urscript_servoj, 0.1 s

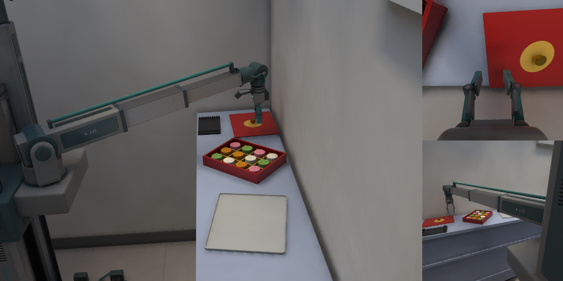R joints -28 94 250 250 0 -95 27, 894 450 87, 0 -1 -100, -2 100 0, 44. Torso joints 600. Base. Camera 667 -1500 938, 0 90 -44, 100 -3 -6
servoj([-0.4907, 1.6481, 0.250, 0.250, -0.0026, -1.6539, 0.4668])
rq_move(139)
set_torso([0.600])
set_base([0.000, 0.000, 0.0000])

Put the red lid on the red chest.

servoj([-0.5576, 1.6452, 0.265, 0.265, 0.0026, -1.6502, 0.5497])
set_base([0.000, 0.000, -0.0001])
